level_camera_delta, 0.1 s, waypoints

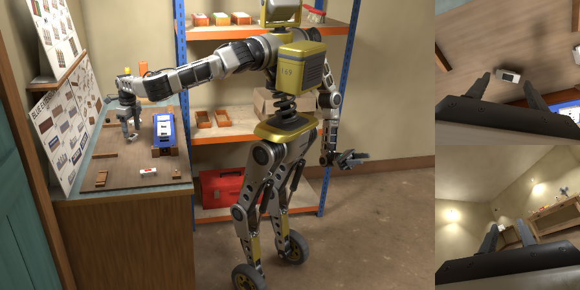R 610 723 1231, 43 -49 -76, -78 22 -59, 40. L -361 608 1271, 0 100 0, 36 0 93, 72. Base. Camera 1504, 0 47 88, 100 1 0

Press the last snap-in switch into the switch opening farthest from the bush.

R500500500 L500514500500500500500 B500500500
